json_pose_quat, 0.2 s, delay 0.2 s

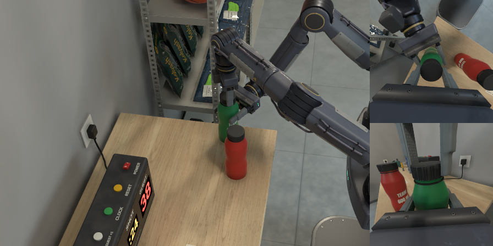R 597 -51 126, 57 82 -11, 82 -57 0, 68. L 587 -66 199, -1 -1 -100, -41 91 -1, 52. Camera 353 1129 1305, 22 -67 -71, -97 -23 -8
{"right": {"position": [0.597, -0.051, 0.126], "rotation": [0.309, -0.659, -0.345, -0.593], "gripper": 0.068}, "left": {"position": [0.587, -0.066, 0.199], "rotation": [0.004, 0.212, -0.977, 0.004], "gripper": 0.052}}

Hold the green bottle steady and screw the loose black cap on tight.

{"right": {"position": [0.598, -0.051, 0.126], "gripper": 0.059}, "left": {"position": [0.588, -0.066, 0.195], "rotation": [0.000, -0.280, -0.960, 0.001], "gripper": 0.043}}
